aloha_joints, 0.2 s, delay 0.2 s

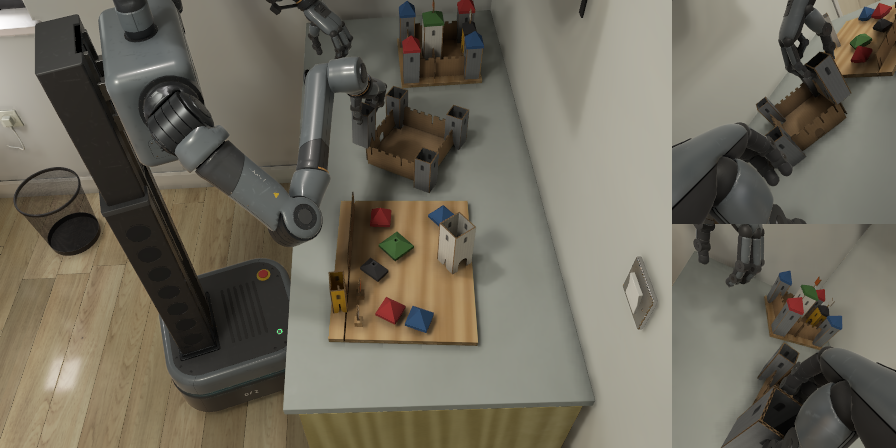R joints 30 38 -41 124 41 -78 25, 504 -27 178, -5 2 -100, 76 65 -3, 38, tips 16 19 123, 26 74 125, 6 74 124, -14 43 56. L joints 38 96 -51 132 86 -36 1, 488 231 192, 1 0 -100, -67 74 0, 45, tips 17 -16 123, 26 -78 124, 6 -78 124, -15 -78 121. Torso joints 700. Base. Camera 155 -1202 1232, 13 63 -77, 95 -29 -8
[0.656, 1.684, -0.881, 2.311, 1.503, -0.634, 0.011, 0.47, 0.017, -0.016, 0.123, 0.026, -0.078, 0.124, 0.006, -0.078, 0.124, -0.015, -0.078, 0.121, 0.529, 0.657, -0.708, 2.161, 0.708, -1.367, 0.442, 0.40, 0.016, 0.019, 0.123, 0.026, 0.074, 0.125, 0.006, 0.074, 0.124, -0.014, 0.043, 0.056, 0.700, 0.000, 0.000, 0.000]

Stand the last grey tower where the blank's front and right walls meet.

[0.656, 1.683, -0.881, 2.311, 1.502, -0.635, 0.011, 0.47, 0.017, -0.016, 0.123, 0.026, -0.078, 0.124, 0.006, -0.078, 0.124, -0.016, -0.079, 0.121, 0.519, 0.656, -0.725, 2.150, 0.685, -1.348, 0.438, 0.24, 0.017, 0.032, 0.121, 0.025, 0.067, 0.124, 0.006, 0.069, 0.123, -0.013, 0.043, 0.056, 0.700, 0.000, 0.000, 0.000]
